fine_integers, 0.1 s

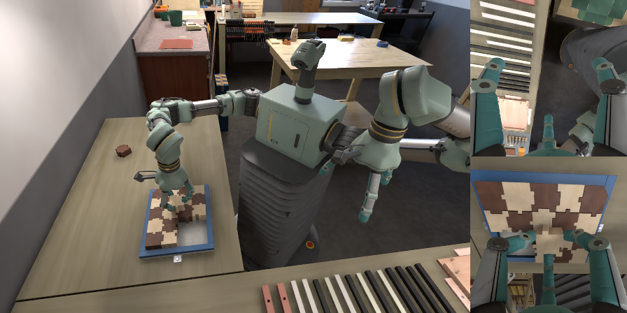R 538 -120 87, 1 -2 -100, -93 -36 0, 43, tips 0 -30 147, 28 18 147, -22 13 146. L 318 312 291, 0 0 -100, 0 -100 0, 142, tips 0 82 147, 71 -41 147, -71 -41 147. Base. Camera 802 347 703, -58 -49 -64, -66 75 3
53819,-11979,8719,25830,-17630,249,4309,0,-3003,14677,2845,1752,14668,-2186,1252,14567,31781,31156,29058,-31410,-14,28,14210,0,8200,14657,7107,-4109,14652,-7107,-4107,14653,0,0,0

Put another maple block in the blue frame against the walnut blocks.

55702,-6958,7992,25793,-17772,405,2795,0,-1584,14181,1382,431,14061,-1368,744,14251,31768,31190,29035,-31413,-14,16,14210,0,8202,14656,7107,-4109,14652,-7107,-4107,14653,5,5,2
